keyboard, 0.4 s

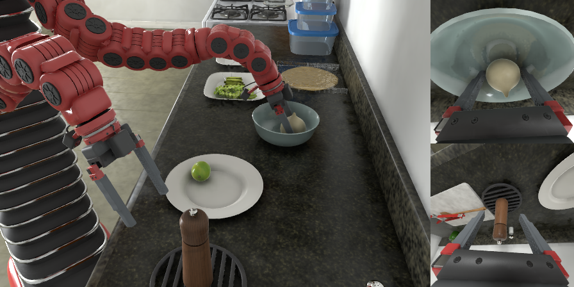R -129 453 478, 43 87 -25, 51 0 86, 80. L 216 583 920, 45 89 -8, 16 1 99, 80. Camera 619, -1 57 82, 100 2 0

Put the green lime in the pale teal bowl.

L> a28 r54 s2 x9
